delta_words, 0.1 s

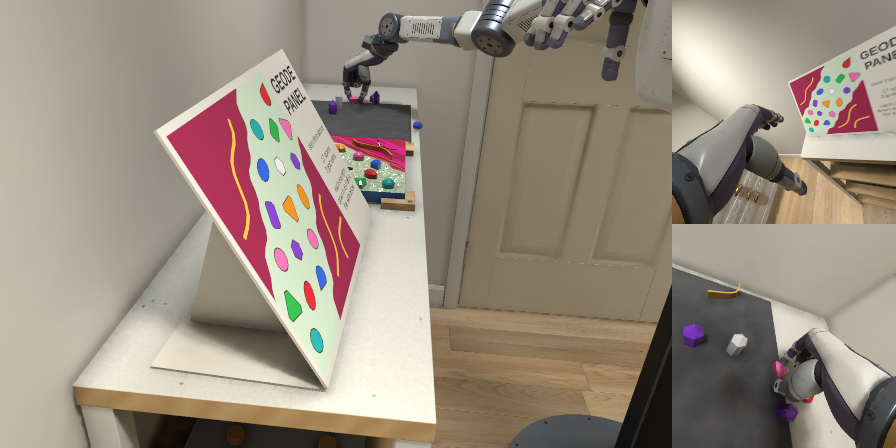R 62 379 1539, -3 100 2, -79 -4 61, 11, tips 15 28 124, 15 65 125, 6 43 72, -10 41 64, -21 40 58. L 250 95 585, -32 94 -13, 86 34 37, 96, tips 15 12 123, 21 -106 124, 4 -106 125, -13 -107 122, -28 -104 102. Base. Camera 1257, 1 45 89, 100 -2 0

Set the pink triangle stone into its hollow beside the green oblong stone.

R up 9 close 11t501512497i502488497m500500497r500500497l501499498 L right 0 B500500500
